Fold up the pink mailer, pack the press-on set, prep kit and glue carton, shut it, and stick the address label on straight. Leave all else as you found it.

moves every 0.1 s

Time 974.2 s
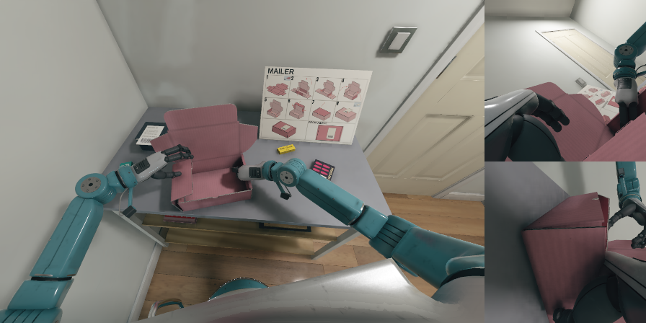C551 R502641349482573566402489485004t512537622i520555623m505558623e586603275 L450613335556566550443575466065t516492625i521412626m504412625e407604236

L449494492503498495500t500501499i500499499m500502500
L449499492503499496500t499495499i500505499m500507500
L450504491502500496500t499489500i500510500m500512501
L451511490t499488500i500513500m500512500
L454517490500500499500t500498500i500502500m500501500
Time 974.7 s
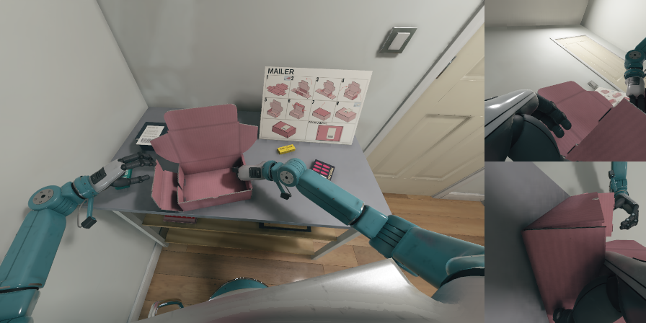C551 R502641349482573566402489485004t512537622i520555623m505558623e586603275 L424615329560560553449580468044t515482624i521423625m504424625e400601232

L470514494t501487498i500508499m500503499
L488507499500500500500t500499500i500504500m500504500
Lt500498500
L500501502t500493499i500505499m500503499
Lt500501500i500501500m500501500
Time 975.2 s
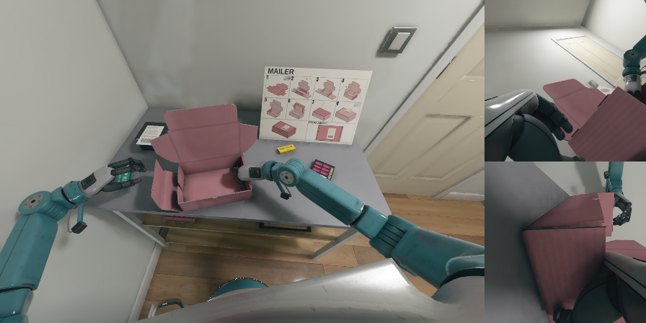C551 R502641349482573566402489485004t512537622i520555623m505558623e586603275 L418617328560560554449580468032t515475624i521429625m504428625e399600232

L503505500t500495500i500504500m500503500
L510515496501500498500t500504501i500498501m500500501
L516523495
L516525499501501498500i500498500
L516520505500502499500
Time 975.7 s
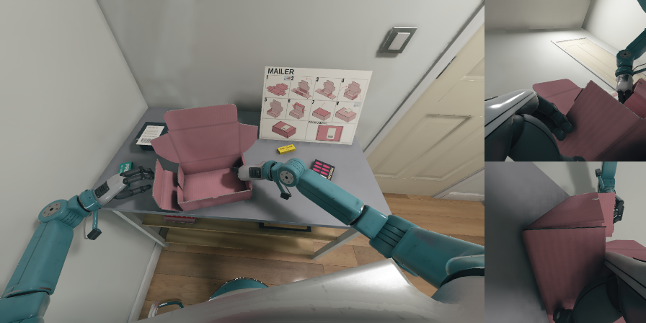C551 R502641349482573566402489485004t512537622i520555623m505558623e586603275 L425625326562557554451582470035t515478624i521428625m504428625e403603231

L522507510500504499500e506502511
L528497513499505501500e504500511
L530494514498506503500e504499513
L530496515498507505500e503497516
L529499516497508508500
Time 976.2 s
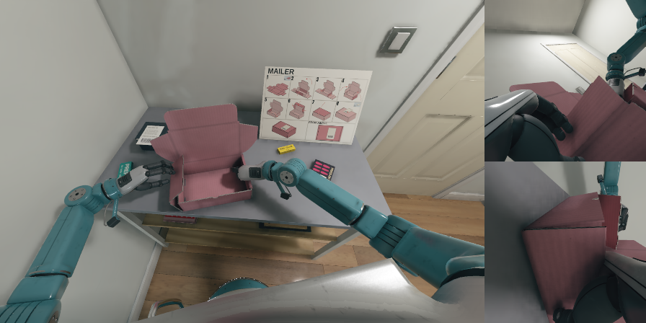C551 R502641349482573566402489485004t512537622i520555623m505558623e586603275 L439624332564561546444578474036t515478625i521428625m504428626e406603238

L525503517496508511500
L518508516496508514500
L511511514496506515500
L506509509496503514500
L503506505496500514500
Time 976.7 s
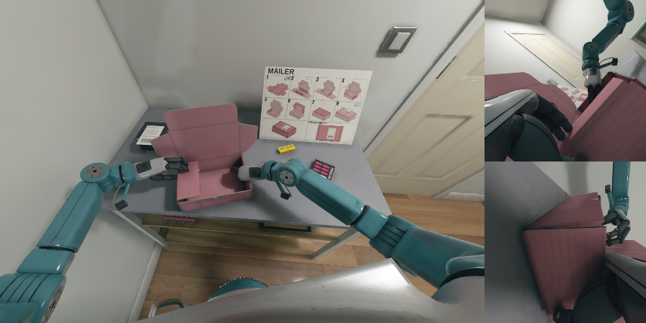C551 R502641349482573566402489485004t512537622i520555623m505558623e586603275 L446628337551579535424560476037t515479625i521427625m504428626e405599248

L503505503496500513500
L504506503495500513500
L504506503495500513500i500500501
L503506502496500512500t500491499i500504500m500503499
L502506502497500510500i500504499
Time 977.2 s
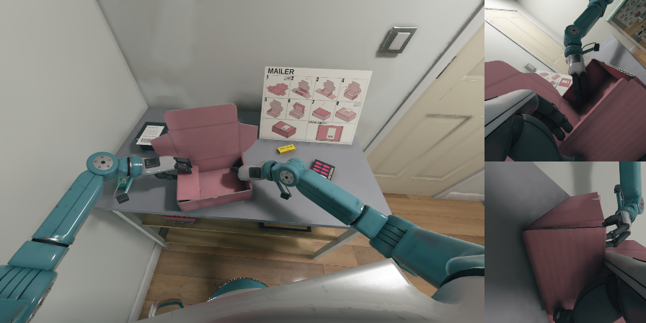C551 R502641349482573566402489485004t512537622i520555623m505558623e586603275 L447630338531591529412539472034t515477624i521428626m504429625e402596250

L502506502497500509500i500504499m500503499
L502506502497500508500t501494499i500504499m500503500
L502507502497500507500
L502507502497500507500
L503507502497501508500
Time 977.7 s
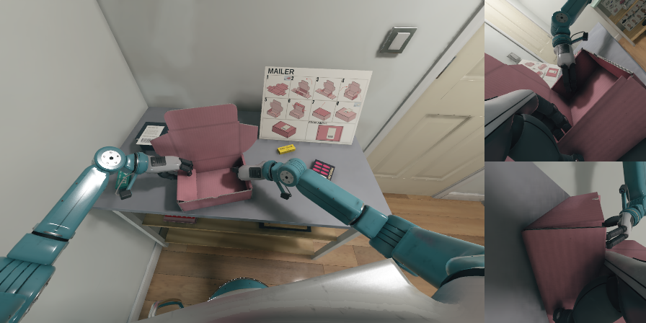C551 R502641349482573566402489485004t512537622i520555623m505558623e586603275 L447632338517595525408524470028t515475624i521432624m504432625e401593253

L503507501497501508500t501493499i500502500m500502500
L502507501497500507500t502492499i500503500
L501506501499500507500t502491498
L502506501500500507500t502490498i500504499m500503499
L502506501501500507500t502490498i500505499m500503499
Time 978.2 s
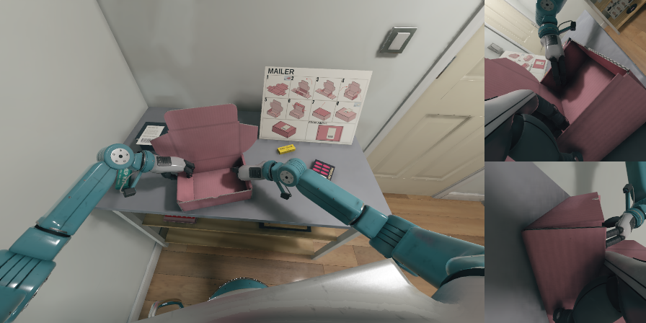C551 R502641349482573566402489485004t512537622i520555623m505558623e586603275 L446634338503597523405510469022t515471623i521435624m504434624e401592255

L502506501501500507500t502489498m500503499
L502507500501500507500t502488497i500504499
L502508500501500507500t502487497i500505499m500503500
L502508500500500507500t503487497
L501509500503500505500t503486496i500506499m500503499
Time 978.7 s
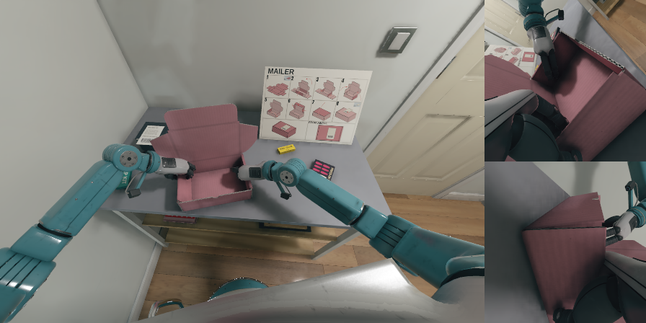C551 R502641349482573566402489485004t512537622i520555623m505558623e586603275 L446635338491596526405500469018t515469623i521437624m504436624e400591256

L498510499509502501500t503485496
L496512498515503498500t503484495i500506498m500503499
L495513498517503496500t503483495i499508498m500504499
L495512498515502496500t503483495i499509498m500505499
L496510499508501498500t504483495i499510498
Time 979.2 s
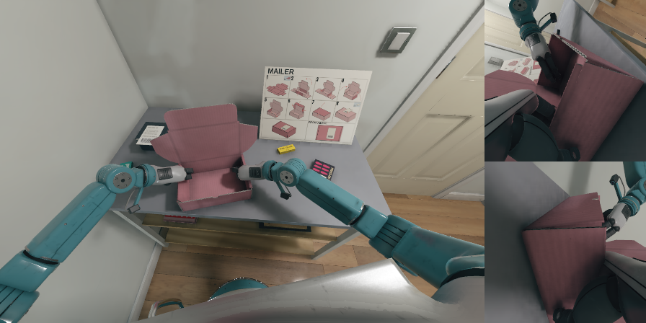C551 R502641349482573566402489485004t512537622i520555623m505558623e586603275 L445636337495586550404510474012t514464622i520438624m504437625e397595245

Li500512496m501507497
L499508502500501500500t505484494i500514495m501509496
Lt505483494i500514495
L499508502499500500500t505481493i499514495
hold
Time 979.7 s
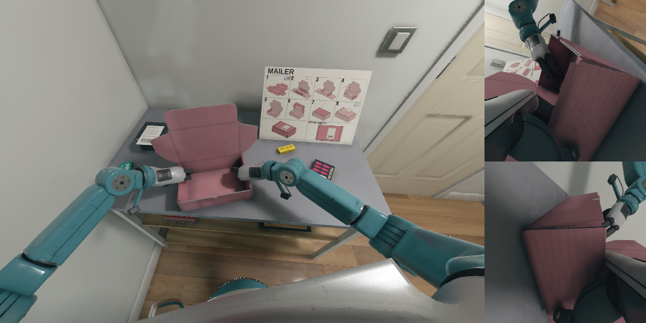C551 R502641349482573566402489485004t512537622i520555623m505558623e586603275 L445636337496586551404511474010t514464622i521439624m504438624e397595244

Lt505480492i499515495m500509497
L499505501500500500500t506479491i500516494
L499501501501500501500
L500501501t506477491i500517494m501510496
L500501501t505476490i499517493m501510495
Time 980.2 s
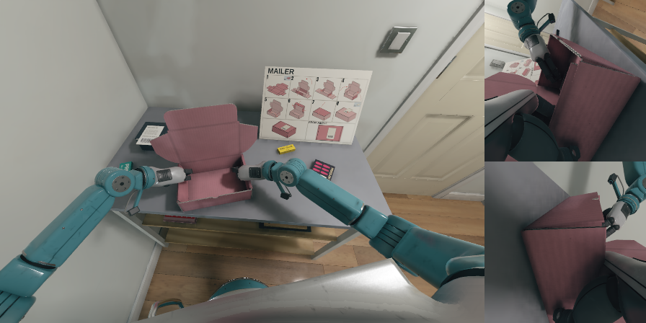C551 R502641349482573566402489485004t512537622i520555623m505558623e586603275 L445636337495585552404510474010t515464623i522439624m504439625e396595243

Lt505474489i498519493m500512495
Lt505473488i498520492
Lt506472487
hold
Lt506470486i498521491m501512494
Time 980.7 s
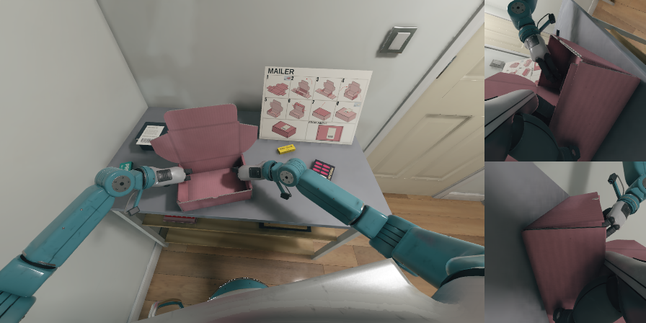C551 R502641349482573566402489485004t512537622i520555623m505558623e586603275 L445636337495585552404510474009t515464623i521440624m503439625e396595243

Lt506469485i498521490
hold
L499502503499500499500t508472487i504519492
L499506503497500499500t507476490i504516494m501510495
L499510503498500499500t506479492i503514495m501509496
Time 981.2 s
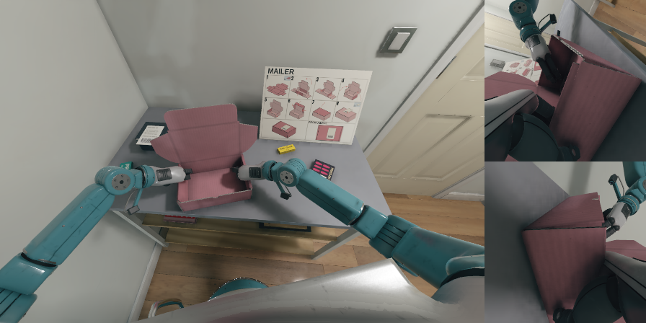C551 R502641349482573566402489485004t512537622i520555623m505558623e586603275 L445636337496586551404511474009t515464623i520440624m504440625e397595244

L500514501502499501500t505481493i500513495m501508496
L500517500507499502500t504483494i500512496
L500520499510499503500t503483494i500510497m500506498
L501520499512499504500i500508497m500504499
L501520499511499504500t504484494
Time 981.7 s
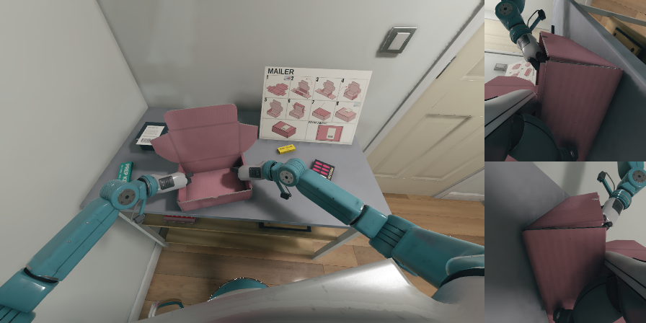C551 R502641349482573566402489485004t512537622i520555623m505558623e586603275 L445639337491576565404511474007t512463622i521442624m504440624e397598238

L501520499508499503500
L501520499505499502500t507485495
L501521499503500501500t506486495i500506498
L501522499
hold
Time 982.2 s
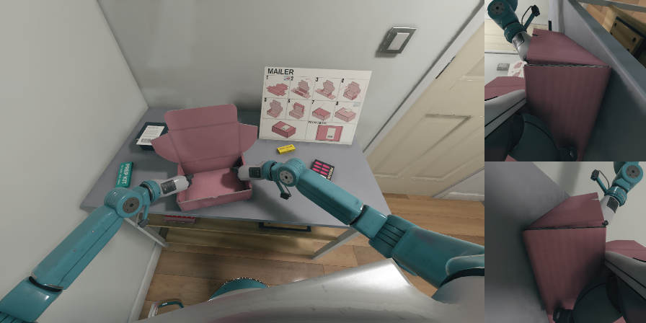C551 R502641349482573566402489485004t512537622i520555623m505558623e586603276 L444641338489572569405511472005t511463622i521445623m504442624e399600235

L501520499502502502500
hold
hold
R500519499
Rt505513496i500494498m500498500 Lt505488496i499504499m500502499
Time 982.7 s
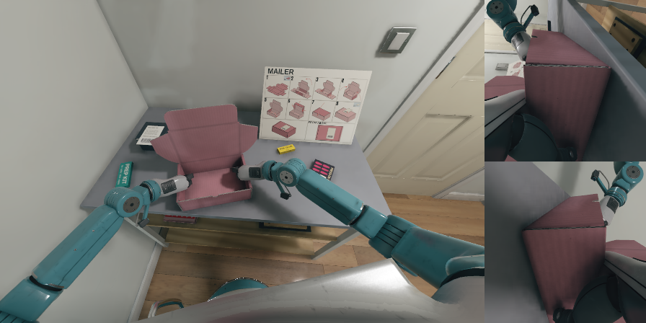C551 R502641349482573566402489485004t512537622i520555623m505558623e586603276 L444641338488572568405511472005t511463622i521444623m504442624e399600236

R500517499t502505499i500498499m500499500 L501516499t502495499i500502500m500501500
R500514499t500499500i500501500m500500499 L500513499t500501500i500499500m500499500
R500511499t500499500i500501500m500501500 L500510500
R500509500t500499500i500502500m500502500 L500507501t501501500i500498500m500498500
R500506500t500498500i500502500m500503500 L499504501t501502500i500497500m500497500
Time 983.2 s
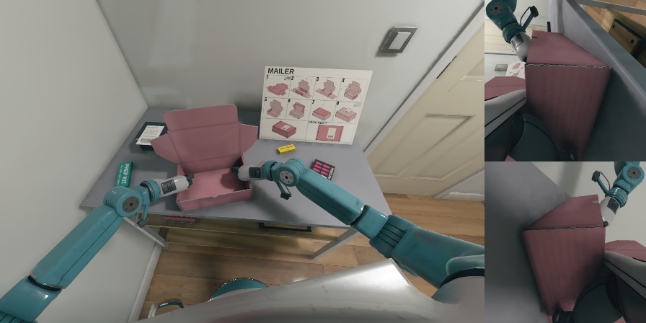C551 R502640348482573566402489485009t511535623i521558624m505560623e586603275 L445641337489572568404510473009t510465623i521443623m504440624e399600235

R500503500t501495500i500505500m500505500 L499500501503501501500t501505500i500495500m500495500
R500495498498500498500t502490501i500509501m500508501 L500493500497501500500t503510501i500491501m500492501
R501485496491500496500t503491501i500510501m500507501 L501483498490501499500i500491502m500492501
R501477496486501495500t502494501i500507501m500505501 L502476496486501499500t503506502i500493502
R501476495484501494500t502497501 L503475494484500499500t502503501i500496501
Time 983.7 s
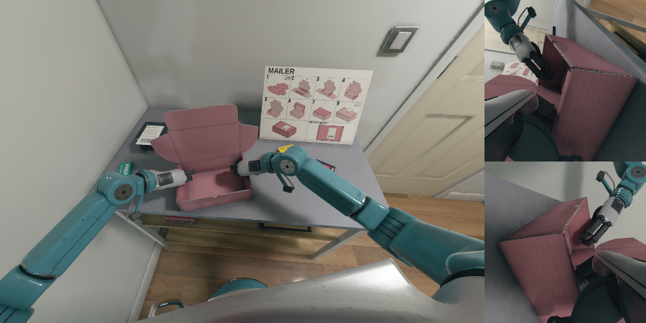C552 R502634346487583555401493486029t514525624i521569625m505569624e586601278 L445633335490582556404507473030t514476624i521431625m504430625e397597238

R501474493484502496500i500502501m499502501 L503474493483499497500
R501471492483504499500 L502472492484497495500
R502470492483505500500 L501470491484495493500
R503471492483505501500t500499500i500501500m500502500 L500471490485494493500t500501500i500498500m500499500
R508477492484507501500t500493500i500507500m500507500 L495477489486493493500t500507500i500493500m500493500
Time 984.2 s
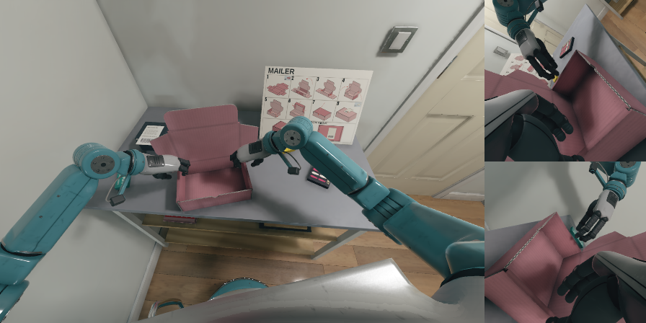C552 R504621341491595531400493495032t515523624i521570626m504571625e584595287 L446620330496594533407508465032t515476624i521430625m504430625e394591246

R515485493485509501500t500487500i500512500m500512500 L490485488487491493500t500513500i500488500m500488500
R520491493486511501500t500488500i500512500m500512500 L485491486487489493500t500513500i500488500m500488500
R522494494487511501500 L482495486488489494500
R516498496491508501500 L487498490492492496500
R507500498 L494499496
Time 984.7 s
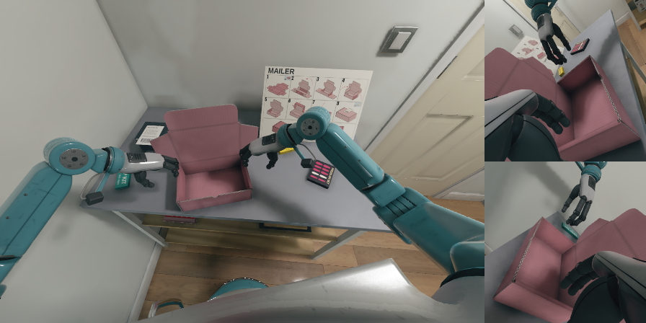C552 R513615337493599509401491514059t515510624i521584626m504585625e589593287 L439615322503599512415509447060t515491624i521416625m504416625e390588244

hold
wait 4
L501501499
hold
hold
hold
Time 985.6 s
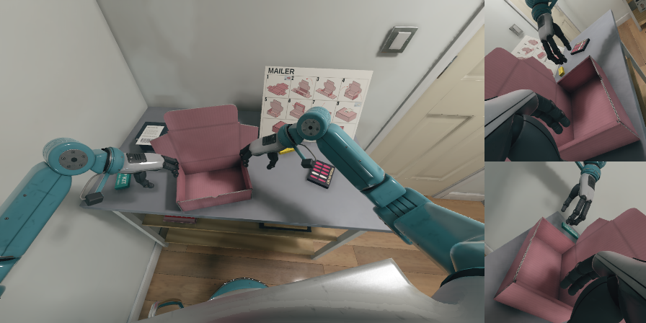C552 R513615337493599509401492514060t515510624i521584626m504585625e589593286 L439615322503599512415509448060t515491624i521416625m504416625e390588243

R522502504501504499500t500496500i500504500m500504500
R543502508502508497500t500490500i500510500m500509500e526496484 L500500500
R554502509503509497500t500485500i500514500m500514500
R553503509503509497500t500483499i500515499m500516500
R553503510502509497500i500510499
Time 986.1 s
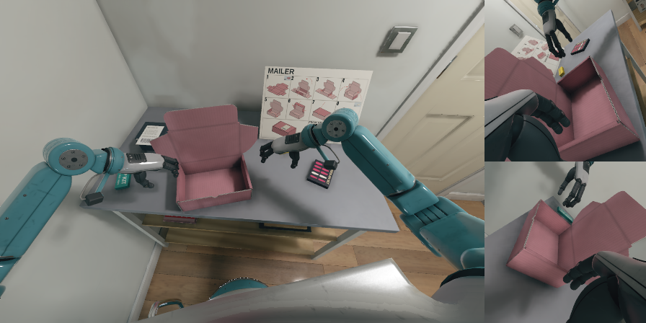C552 R533616341498599513404494526090t515494624i521600626m504599626e601591279 L439615322503599512415509448060t515491624i521416625m504416625e390588243

R552502510502509497500i500505499
R553502509502509497500
R553503509502509497500
R552503509502509497500
R551504509502509497500e516490484
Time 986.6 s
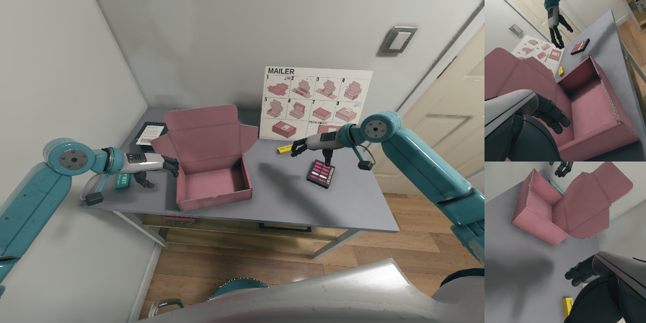C552 R558617346504599516408497540096t515489623i521605625m504605625e615583269 L439615322503599512415509448060t515491624i521416625m504416625e390588243

R547512508502508497500
R540521507502507497500
R524532505501505498500
R509537502
R502526500500500499500
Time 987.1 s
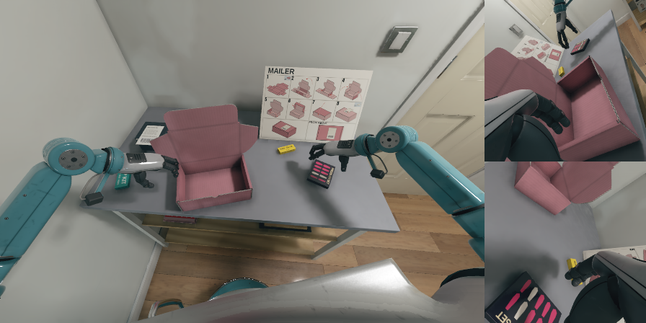C552 R578630349510598518414499550096t515489623i521605625m504605625e617584263 L439615322503599512415509448060t515491624i521416625m504416625e390588243

R500510500
hold
hold
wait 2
R500499500
R500498499
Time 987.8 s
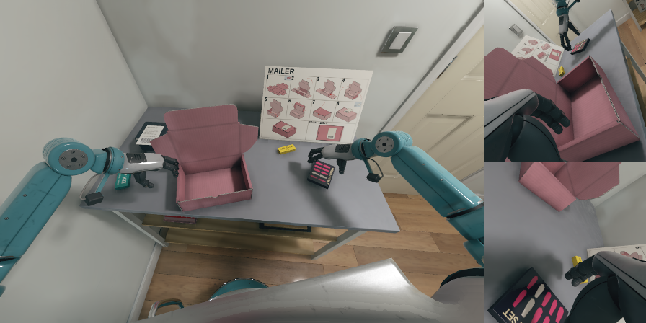C552 R578632349511598518413500550096t515489623i521605625m504605625e616585263 L439615322503599512415509448060t515491624i521416625m504416625e390588243

hold
hold
hold
R501513500t500501500i500499500
R501526500499501500500
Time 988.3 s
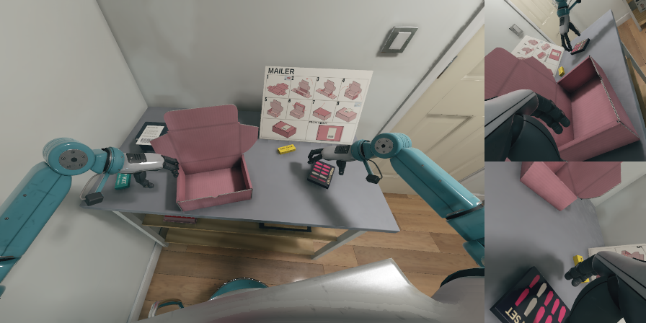C552 R578633349510598518413500550096t515489623i521604625m504605625e616585263 L439615322503599512415509448060t515491624i521416625m504416625e390588243

R500528500
R500520501
R500511500
hold
hold
Rt500506501i500494501m500497500
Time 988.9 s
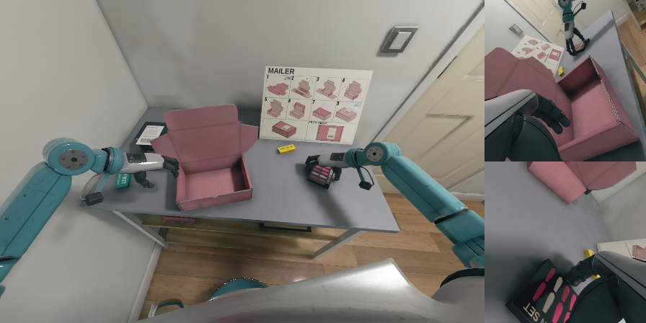C552 R578642349511598517414500551096t515490623i521604625m504605625e613588263 L439615322503599512415509448060t515491624i521416625m504416625e390588243

Rt500509501i500492501m500495500
hold
Rt500505500i500495500m500495500
Rt500505500i500496500m500495500
Rt500505500i500496500m500495500
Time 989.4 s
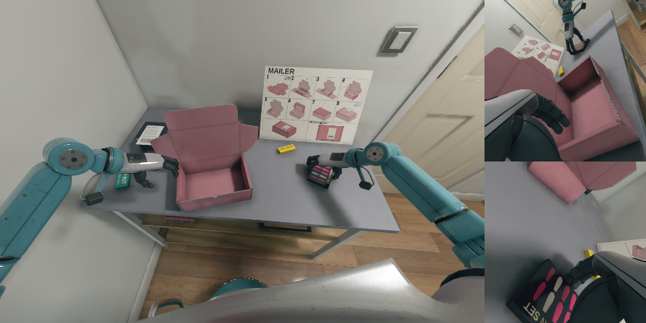C552 R578642349511598517414500551080t515500624i521594626m504597625e613588263 L439615322503599512415509448060t515491624i521416625m504416625e390588243

Rt500501500i500501500m500495500
Rm500495500
Rm500495500
Rt500505500i500498500m501500500
Rt500510501i500495501m501500500
Rt500514501i500493501m500498500
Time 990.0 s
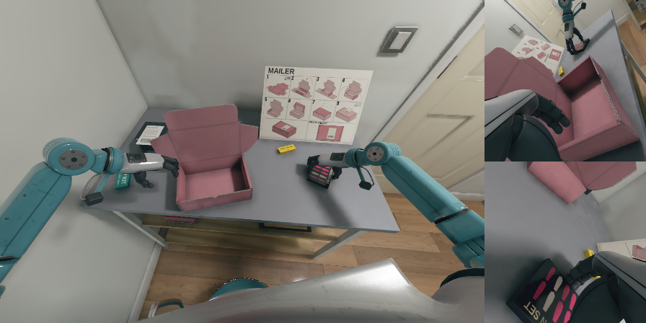C552 R578642349511598517414500551077t515502624i521594626m504594625e613588263 L439615322503599512415509448060t515491624i521416625m504416625e390588243

R500499500t500511501m500496500
R500490500i500493500m500495500
R500478500
R500466500
R500462500
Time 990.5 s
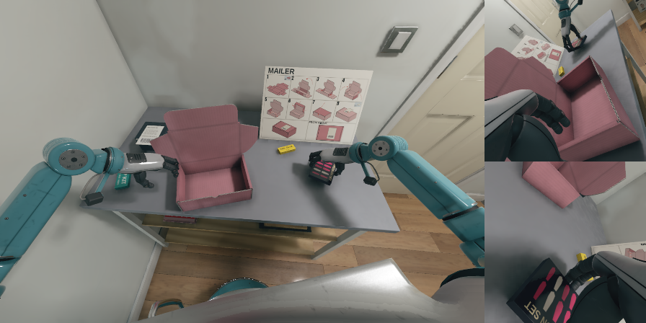C552 R578634349511598517414500551075t515503625i521593625m504593625e616585263 L439615322503599512415509448060t515491624i521416625m504416625e390588243

R500474500
hold
R500499500
hold
hold
R491482499500497500500
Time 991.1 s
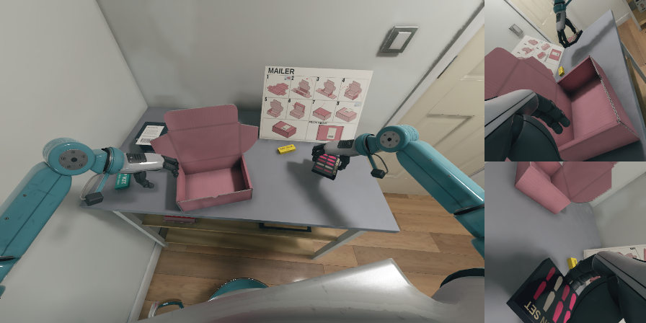C552 R578627349511598517414500551075t515503625i521593625m504593625e618583264 L439615322503599512415509448060t515491624i521416625m504416625e390588243

R479467498500495500500
R463473496500492500500
R451490494500489500500
R444498493500487500500
R443499493500486501500e474517520
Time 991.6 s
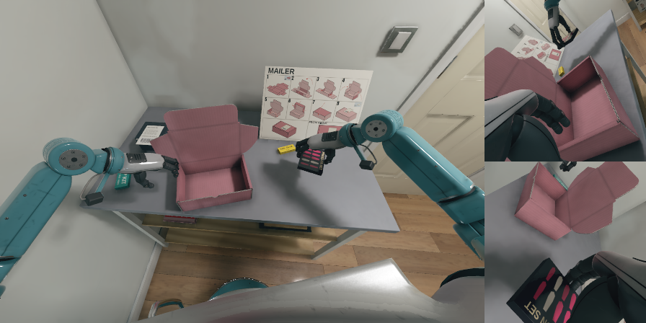C552 R558618346508598519407501536075t515503625i521593625m504593625e614583272 L439615322503599512415508447060t515491624i521416625m504416625e390588243

R443500493500486501500
R443500493500487501500
R444500493500487500500
R444500493500487500500
R444500493501486501500
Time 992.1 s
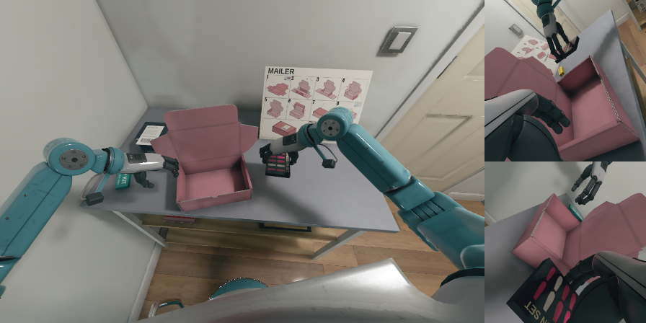C552 R528618343503598520401501512075t515503625i521593625m504593625e597591283 L439615322503599512415508447060t515491624i521416625m504416625e390588243

R443500493500486501500
R443500493500487501500
R444500493500487500500
R445502493500487500500
R448507494500488501500
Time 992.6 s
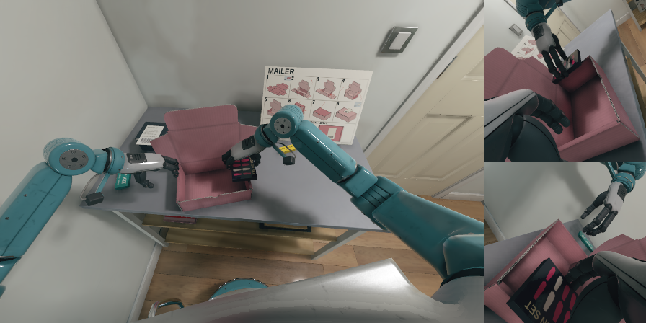C552 R501618339498598521400500490075t515503625i521593625m504593625e576592294 L439615322502599512415508447060t515491624i521416625m504416625e390588243

R464521495500492501500
R482535497501496501500t501510500m499496500
R495543499501498500500
R499541500
R500533500
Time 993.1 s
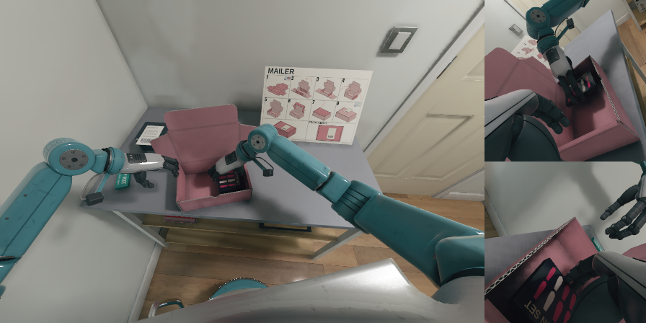C552 R487633338496598521402500479075t515503625i521593625m504593625e567596292 L439615322503599512415509448060t515491624i521416625m504416625e390588243

R501524500t501508500i500495501m500497500
R501512500t500503500i500498500m500499500
Rt500499500i500501500m500501500
Rt500499500m500502500
R500500500t500498500i500502500m500502500
Rt500498500i500502500m500503500
